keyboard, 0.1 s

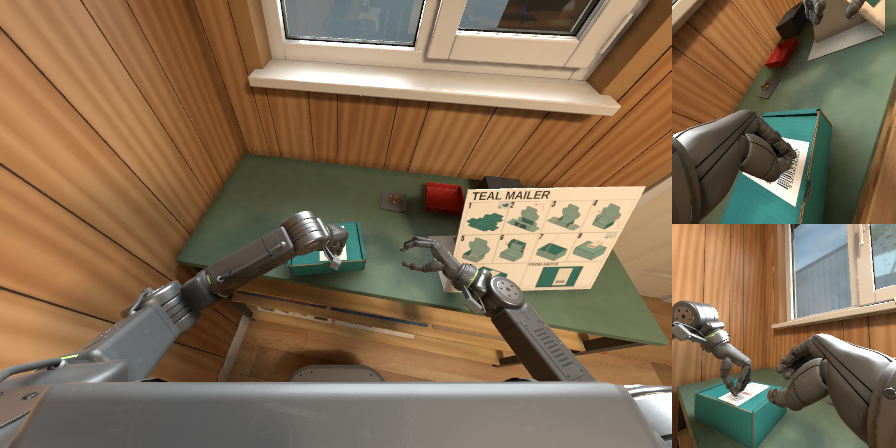R 171 502 268, -87 45 20, -12 -59 80, 22, tips 13 22 105, 17 57 105, 4 57 105, -10 57 102, -23 59 92. L 2 566 316, -3 100 -4, -63 -5 -77, 0, tips 10 -36 101, 18 -40 105, 3 -42 106, -10 -42 102, -23 -43 92. Base. Head 0 54. Camera 654, 0 81 59, 100 0 0

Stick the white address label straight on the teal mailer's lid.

L> d2 f4
